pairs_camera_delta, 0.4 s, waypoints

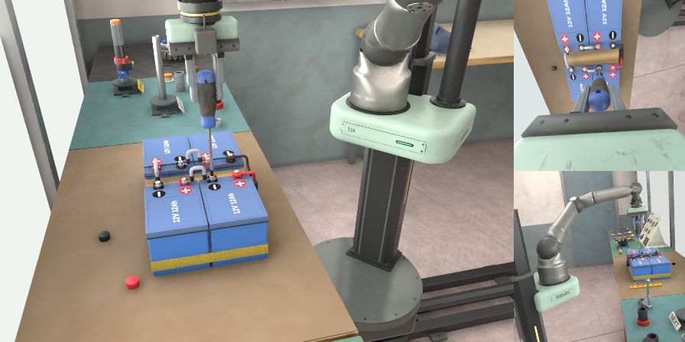R -86 -134 768, 1 87 49, 97 -13 21, 31. Camera 1312, -1 -87 -50

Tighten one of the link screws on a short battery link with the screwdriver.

position x=+2 y=+4 z=+0 rotation rx=+0.7 ry=+45.5 rz=+26.1 grip=-30
